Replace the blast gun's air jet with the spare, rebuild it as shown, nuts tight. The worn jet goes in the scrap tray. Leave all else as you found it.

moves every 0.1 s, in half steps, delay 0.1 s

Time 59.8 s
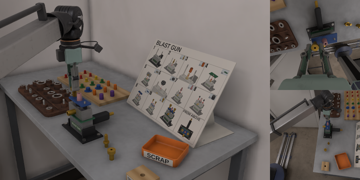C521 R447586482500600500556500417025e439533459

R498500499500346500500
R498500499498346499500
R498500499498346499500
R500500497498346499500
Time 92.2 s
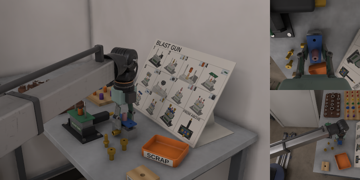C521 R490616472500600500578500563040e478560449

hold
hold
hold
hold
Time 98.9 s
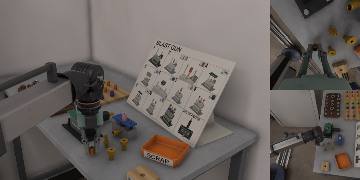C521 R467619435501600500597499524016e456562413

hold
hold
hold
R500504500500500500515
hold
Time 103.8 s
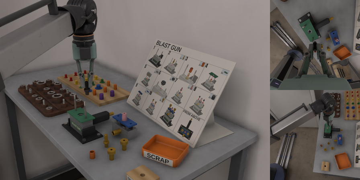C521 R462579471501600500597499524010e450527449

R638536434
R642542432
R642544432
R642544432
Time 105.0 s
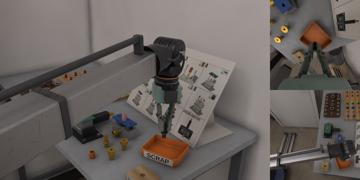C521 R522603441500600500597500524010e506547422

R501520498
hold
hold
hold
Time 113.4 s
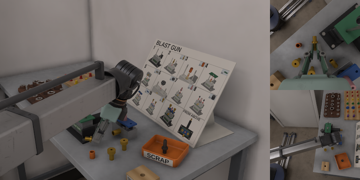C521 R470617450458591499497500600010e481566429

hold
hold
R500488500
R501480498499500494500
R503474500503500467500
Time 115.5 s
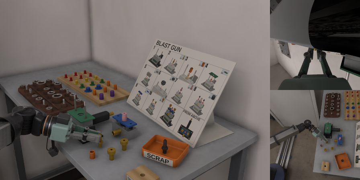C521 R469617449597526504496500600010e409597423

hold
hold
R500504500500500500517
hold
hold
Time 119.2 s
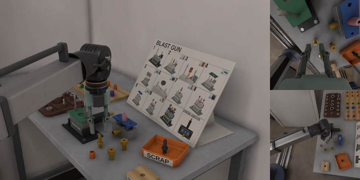C521 R471608449500600500597500524027e460553426

hold
R502508501
R504518501
R506532502
R503540502
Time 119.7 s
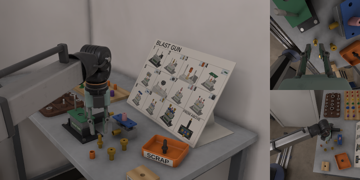C521 R471609449500600500597500524027e460554426

R502538501
R500528500
R500514500
hold
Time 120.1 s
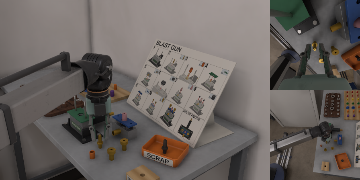C521 R472616449500600500597500524027e461560427

R500502500
R500500500500500500473
hold
R500500500
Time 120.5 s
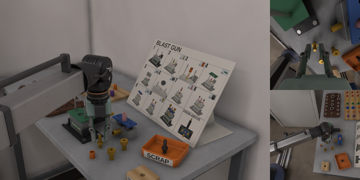C521 R472616449500600500597500524026e461560427

hold
hold
hold
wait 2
R500486500
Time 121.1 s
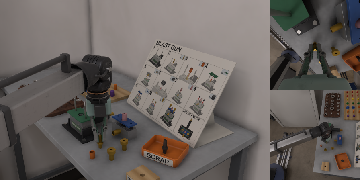C521 R472616449500600500597500524010e461560427

R499466502
R492432511
R482402524
R470378540
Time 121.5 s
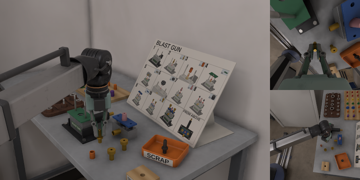C521 R471610450500600500597500524010e460556427

R459366554
R450370565
R443384575
R440418580
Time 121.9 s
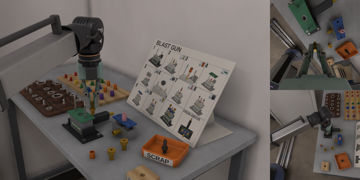C521 R464588459500600500597500524010e455537435

R441456578
R448502569
R459536554
R473570535
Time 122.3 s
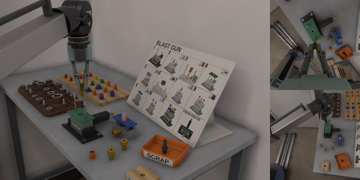C521 R455581472500600500597500524010e447528447

R484590521
R494586508
R498568503
R499538502
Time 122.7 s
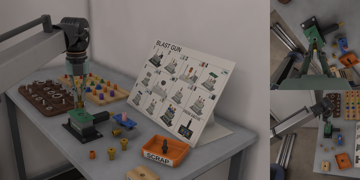C521 R452595475500600500597500524010e444540452

R500520500
hold
hold
hold
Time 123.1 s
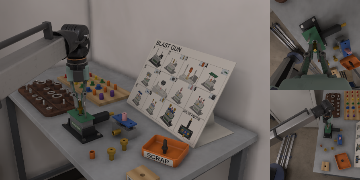C521 R452599475500600500597500524010e444544452

R500504500
R500510500
R500514500
R500516500
R500518500
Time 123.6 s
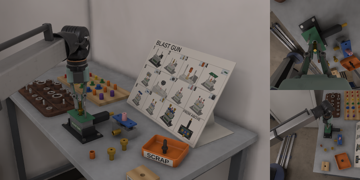C521 R452600475500600500597500524010e444546452

R500524500
R500524500
R500520500
R500512500
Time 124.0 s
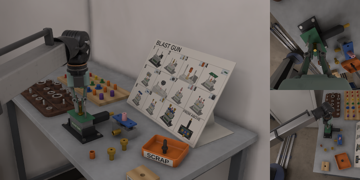C521 R452604475500600500597500524010e444549452

hold
hold
R500502500500500500516
hold
hold
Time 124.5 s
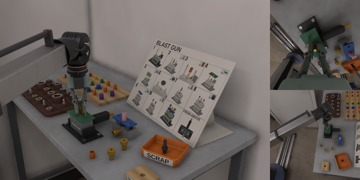C521 R452605475500600500597500524010e444550452

hold
hold
R500500500
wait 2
R500484500
R500464500
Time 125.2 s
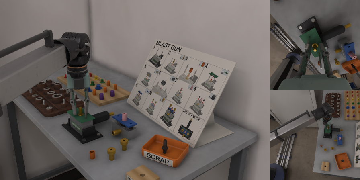C521 R452605475500600500597500524026e444550452

R500430500
R501408498
R503406492
R507424478499500502505
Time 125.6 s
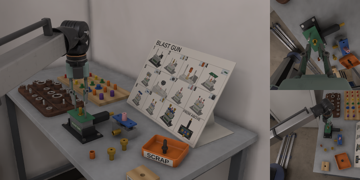C521 R452594475500600500597500524026e444542452

R519458449
R533492417
R543528387
R550554372
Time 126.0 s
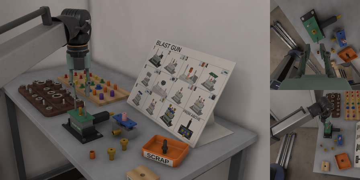C521 R456587466500600500597500524031e446534445

R549576366
R550590372
R542596389
R534598413
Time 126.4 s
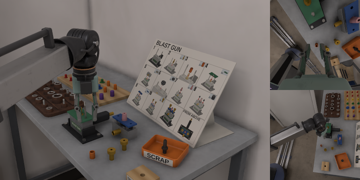C521 R464599444499600500597500524031e453544424

R521584446
R509566474
R503538492
R501522498
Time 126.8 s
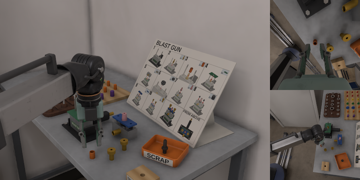C521 R467613435499600500597501524031e456557413

hold
hold
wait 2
R500506500
R500514500
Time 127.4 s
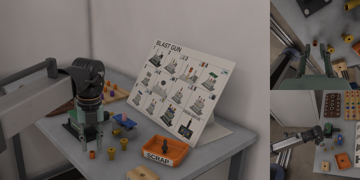C521 R467615435500600500597500524031e456559413

R500526500
R500534500
R500532500
R500524500
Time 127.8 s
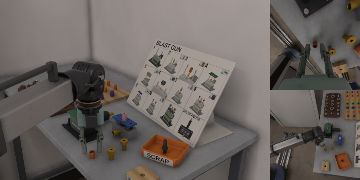C521 R467618435500600500597500524031e456562413

R500514500
hold
hold
R500500500501502498469
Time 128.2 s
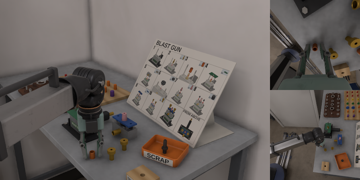C521 R467621435500600500597500524031e456565413

hold
hold
R500500500500500500500
hold
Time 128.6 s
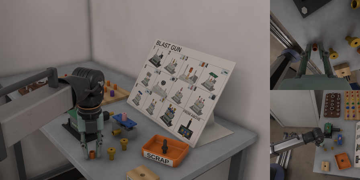C521 R467621435500600500597500523016e456565413

hold
hold
hold
R500484500
R498466503
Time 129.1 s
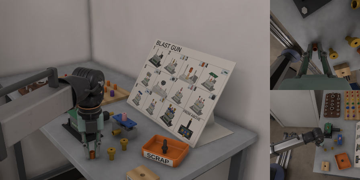C521 R467621435500600500597500523016e456565413

R493436520
R485414539
R475396566
R468386586
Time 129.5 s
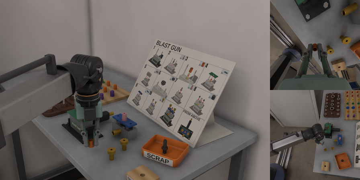C521 R466611439500600500597500523016e455557415

R460386603
R459392610
R455404616
R455422616
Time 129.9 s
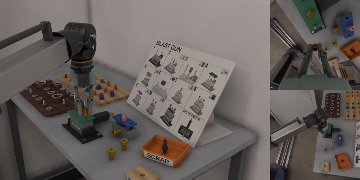C521 R461594453500600500597500523016e451541430

R457456606
R466490587
R479528557
R489556532
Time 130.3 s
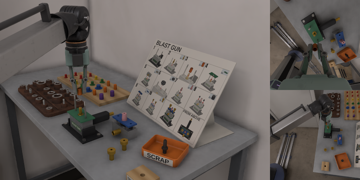C521 R453585473500600500597500523016e445532448

R496564512
R498558503
R500536500
R500520500
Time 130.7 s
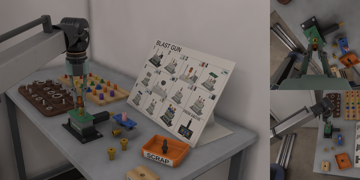C521 R452595475500600500597500523016e444540452

hold
hold
hold
R500504500
R501510498
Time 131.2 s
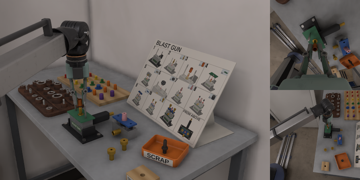C521 R452596475500600500597500523016e444542452

R501512498
R501514498
R500516500
R500520500
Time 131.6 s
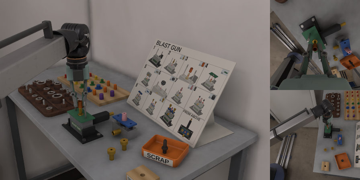C521 R452598475500600500597500523016e444544452

R500526500
R500530500
R500528500
R500522500
